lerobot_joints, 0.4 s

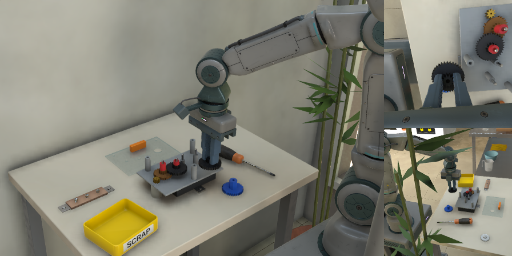R joints -22 -1 14 120 0 61 -57, 347 211 970, 0 0 -100, 100 4 0, 16. Torso joints 397. Camera -422 875 1617, 68 -54 -49, -61 -79 2
{"j1.pos": -22.2, "j2.pos": -1.0, "j3.pos": 13.8, "j4.pos": 119.6, "j5.pos": 0.4, "j6.pos": 61.3, "j7.pos": -56.7, "grip.pos": 15, "t1.pos": 397.2}

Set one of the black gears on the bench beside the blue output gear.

{"j1.pos": -23.3, "j2.pos": 2.5, "j3.pos": 15.1, "j4.pos": 129.9, "j5.pos": -0.5, "j6.pos": 47.8, "j7.pos": -53.6, "grip.pos": 0, "t1.pos": 397.2}
